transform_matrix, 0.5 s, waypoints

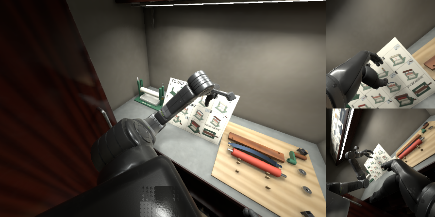R 197 -21 182, -28 96 6, 96 27 3, 96, tips 15 -12 123, 21 106 124, 4 106 125, -13 107 122, -28 104 102. L 451 368 248, 28 12 -95, -88 -35 -31, 49, tips 15 -15 124, 24 -79 126, 7 -79 126, -10 -40 66, -21 -39 60. Base. Head 63 41. Camera 27 76 589, 34 67 -66, 89 -45 0
right matrix: -0.015 0.961 -0.276 0.197 -0.067 0.274 0.959 -0.021 0.998 0.033 0.060 0.182; gripper: 0.096; thumb: 0.015 -0.012 0.123; index: 0.021 0.106 0.124; middle: 0.004 0.106 0.125; ring: -0.013 0.107 0.122; little: -0.028 0.104 0.102
left matrix: 0.372 -0.884 0.284 0.451 -0.928 -0.352 0.122 0.368 -0.008 -0.309 -0.951 0.248; gripper: 0.049; thumb: 0.015 -0.015 0.124; index: 0.024 -0.079 0.126; middle: 0.007 -0.079 0.126; ring: -0.010 -0.040 0.066; little: -0.021 -0.039 0.060
base: 0.000 0.000 0.000
head: 1.100 0.720

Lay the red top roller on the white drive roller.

right matrix: -0.014 0.961 -0.276 0.198 -0.069 0.274 0.959 -0.022 0.997 0.033 0.063 0.182
left matrix: 0.392 -0.878 0.273 0.520 -0.920 -0.372 0.122 0.197 -0.006 -0.299 -0.954 0.186; gripper: 0.050; middle: 0.007 -0.080 0.126
